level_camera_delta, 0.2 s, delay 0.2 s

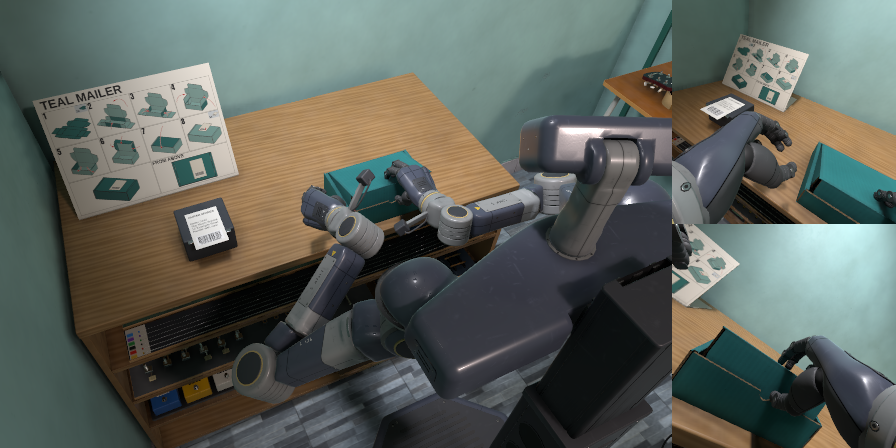R 154 910 931, -26 76 60, -31 -65 69, 43, tips 15 20 124, 24 78 126, 7 78 126, -10 41 62, -21 40 56. L -5 847 829, 22 64 74, 93 9 -35, 24, tips 15 -27 124, 24 -66 125, 6 -66 125, -10 -40 66, -21 -40 59. Base. Camera 1839, 1 75 66, 100 -1 0

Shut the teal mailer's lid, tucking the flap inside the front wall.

R506520488495500498513t500493500i499506500m500506499r500500502l500500502 L500500500500500500501t500500500m499500500r500500500l499500500 B500500500
